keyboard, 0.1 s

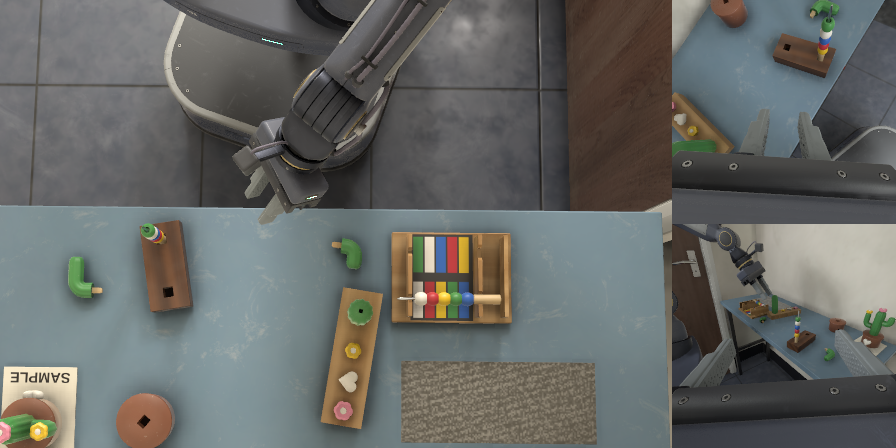R -518 1157 447, 76 11 -63, -63 -11 -77, 110. L -101 1244 195, -42 82 -39, -45 18 87, 31. Base. Camera 1434, 0 99 13, 100 0 0

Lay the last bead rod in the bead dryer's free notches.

L> a14 r1 w1 q1 j2
